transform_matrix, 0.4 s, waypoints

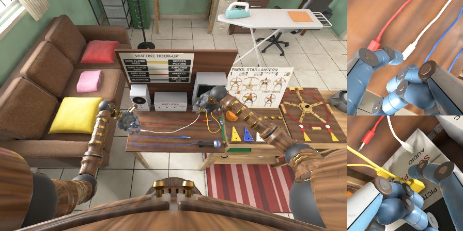R 664 -214 156, 37 3 -93, 93 -4 37, 0, tips 0 22 147, 20 0 179, 0 -24 104, -20 0 179. L 550 250 46, -3 -45 -89, -8 -89 45, 0, tips 0 -22 146, 17 0 179, 0 24 104, -17 0 179. Base. Head 0 60. Camera 102 0 1009, 49 0 -87, 0 -100 0
right matrix: 0.025 0.929 0.369 0.664 0.999 -0.038 0.028 -0.214 0.041 0.368 -0.929 0.156; gripper: 0.000; thumb: 0.000 0.022 0.147; index: 0.020 0.000 0.179; middle: 0.000 -0.024 0.104; ring: -0.020 0.000 0.179
left matrix: 0.996 -0.084 -0.031 0.550 -0.089 -0.887 -0.453 0.250 0.010 0.454 -0.891 0.046; gripper: 0.000; thumb: 0.000 -0.022 0.146; index: 0.017 0.000 0.179; middle: 0.000 0.024 0.104; ring: -0.017 0.000 0.179
base: 0.000 0.000 0.000
head: 0.000 1.050

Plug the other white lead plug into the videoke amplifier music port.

right matrix: 0.025 0.929 0.369 0.664 0.999 -0.039 0.029 -0.214 0.041 0.368 -0.929 0.157; thumb: 0.000 0.028 0.137; middle: 0.000 -0.025 0.111
left matrix: 0.994 -0.102 -0.045 0.546 -0.112 -0.885 -0.452 0.235 0.006 0.454 -0.891 0.021; thumb: 0.000 -0.028 0.136; index: 0.017 -0.001 0.179; middle: 0.000 0.026 0.111
head: 0.003 1.050
